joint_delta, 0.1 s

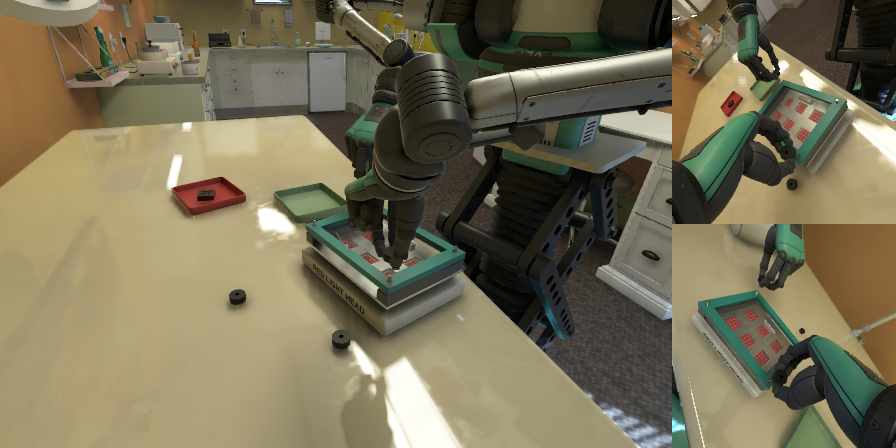R joints 109 58 -125 142 -142 59 -98, 356 -102 125, -1 1 -100, 94 33 0, 16, tips 15 31 124, 24 62 125, 6 62 125, -10 43 56, -22 41 51. L joints 88 34 -96 74 -55 74 98, 494 91 128, -1 2 -100, 41 91 1, 16, tips 15 -31 124, 25 -63 125, 5 -61 124, -10 -42 56, -22 -42 51. Torso joints 306. Base. Camera 780 372 380, -51 -72 -47, -82 58 1

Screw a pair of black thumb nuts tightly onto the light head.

R502502501501502501498485t503518494i498488496m500494498r500500500l501500500 L529593460651440307760485t503479492i497513495m500507497r500500500l501501501 T499 B500500500
